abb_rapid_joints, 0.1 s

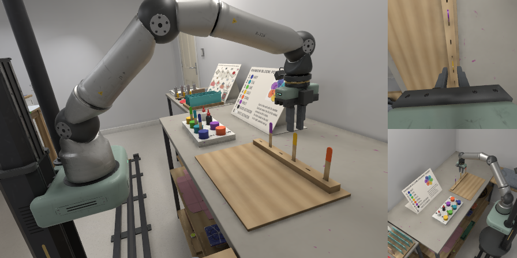R joints 32 46 28 69 -21 69 -94, 650 -183 143, 0 0 -100, 100 0 0, 23. Torso joints 493. Base. Camera 208 -686 383, 24 91 -33, 95 -29 -11
MoveAbsJ [32.0,46.5,27.7,69.1,-21.0,69.2,-94.2], vmax, fine, tool0;
g_MoveTo 22.6;
Set_torso [493.1];
Set_base [0.0,0.0,0.0];

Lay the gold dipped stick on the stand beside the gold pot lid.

MoveAbsJ [31.9,47.7,27.2,70.6,-21.5,66.6,-93.7], vmax, fine, tool0;
Set_base [0.0,0.1,0.0];
